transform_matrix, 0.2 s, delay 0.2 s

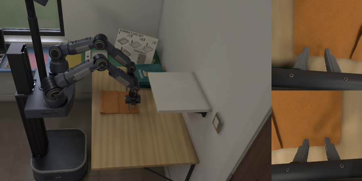R 600 -101 840, -1 5 -100, 100 -1 -1, 34. L 606 110 841, 0 -5 -100, -100 1 0, 34. Base. Camera 337 -1443 2172, 16 75 -64, 99 -13 9
right matrix: 0.009 1.000 -0.008 0.600 0.999 -0.008 0.052 -0.101 0.052 -0.009 -0.999 0.840; gripper: 0.034
left matrix: -0.006 -1.000 -0.004 0.606 -0.999 0.006 -0.054 0.110 0.054 0.004 -0.999 0.841; gripper: 0.034
base: 0.000 0.000 0.000

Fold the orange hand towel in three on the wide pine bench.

right matrix: 0.008 1.000 -0.002 0.625 0.999 -0.008 0.050 -0.101 0.050 -0.002 -0.999 0.819; gripper: 0.037
left matrix: -0.006 -1.000 0.002 0.632 -0.998 0.006 -0.056 0.110 0.056 -0.003 -0.998 0.820; gripper: 0.037
